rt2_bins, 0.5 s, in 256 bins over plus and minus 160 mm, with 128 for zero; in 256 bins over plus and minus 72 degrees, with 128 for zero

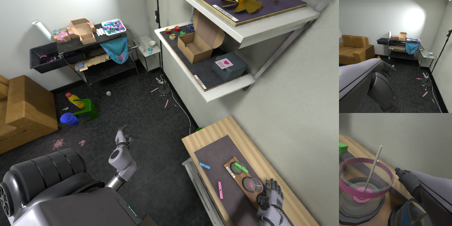R 507 -482 27, 17 11 -98, 96 -23 14, 30, tips 56 104 74, 30 143 97, 5 154 102, -20 145 97, -44 122 86. L 230 363 218, 62 7 -78, 11 -99 -1, 96, tips 15 12 123, 26 -105 124, 5 -106 125, -16 -106 122, -40 -102 103. Base. Camera 209 41 903, 36 30 -89, 64 -77 0

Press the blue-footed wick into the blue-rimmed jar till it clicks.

0 119 134 109 131 126 128 177 128 128 128 128 128 128 128 128 128 128 128 128 128 128 128 128 128 128 128 128 128 0 128 128 128 128 128 128 128 128 128 128 128 128 128 128 128 128 128 128
